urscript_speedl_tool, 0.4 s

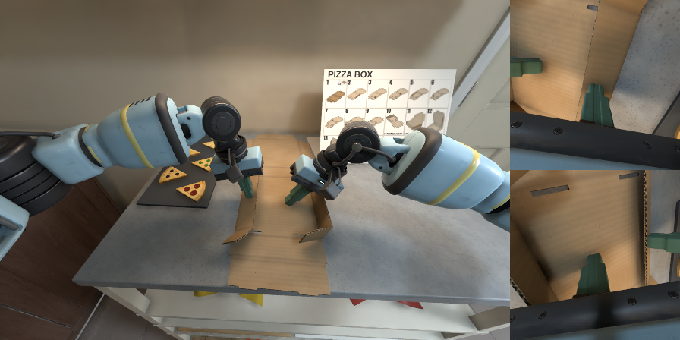R 93 347 307, -49 87 6, -87 -50 7, 0. L -15 334 321, 25 97 0, -96 25 8, 0. Base. Head 3 39. Camera 363, 0 63 78, 100 0 0

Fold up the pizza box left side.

speedl(in_tool([0.000, 0.000, 0.000, 0.00, 0.00, 0.00]), a=5) # right
rq_move(255) # right
speedl(in_tool([0.000, 0.000, 0.000, 0.00, 0.00, 0.00]), a=5) # left
rq_move(255) # left
set_base([0.000, 0.000, 0.000])
set_head([0.00, 0.00])
